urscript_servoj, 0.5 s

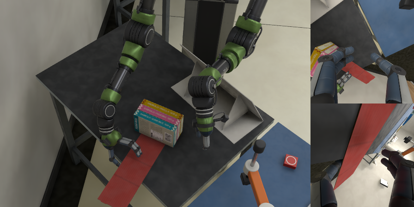R joints 21 25 42 28 -41 -120, 672 -284 29, 47 72 -51, -29 67 69, 90, tips 0 -54 146, 12 53 146, -12 53 147. L joints -25 34 73 -26 -77 -143, 672 3 230, -2 5 -100, 97 24 -1, 39, tips 0 29 146, 12 -28 147, -12 -28 146. Torso joints 788. Base. Camera 1475 -71 1439, -62 -8 -78, -13 99 0
servoj([0.3617, 0.4408, 0.7284, 0.4915, -0.7113, -2.0887]) # right
rq_move(73) # right
set_thumb([0.000, -0.054, 0.146]) # right
set_index([0.012, 0.053, 0.146]) # right
set_middle([-0.012, 0.053, 0.147]) # right
servoj([-0.4361, 0.5848, 1.2813, -0.4590, -1.3387, -2.4935]) # left
rq_move(176) # left
set_thumb([0.000, 0.029, 0.146]) # left
set_index([0.012, -0.028, 0.147]) # left
set_middle([-0.012, -0.028, 0.146]) # left
set_torso([0.788])
set_base([0.000, 0.000, 0.0000])

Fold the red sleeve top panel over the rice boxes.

servoj([0.3697, 0.3425, 1.2153, 0.4492, -1.1258, -1.9921]) # right
rq_move(72) # right
set_middle([-0.012, 0.053, 0.146]) # right
set_base([0.000, 0.000, 0.0001])
